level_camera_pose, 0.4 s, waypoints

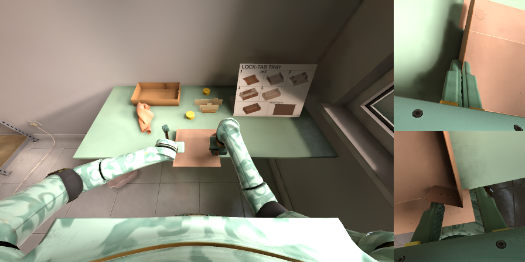R 107 587 292, -2 100 8, 100 3 -1, 41. L -110 593 338, 1 82 58, 100 -1 -1, 0. Base. Head 0 54. Camera 1394, 0 81 58, 100 0 0
R527647323498600508600503499041 L473648334501582558600499499000 B500500500 E500500

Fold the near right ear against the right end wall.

R526646323499600500600501499035 L473648334501582557600499499000
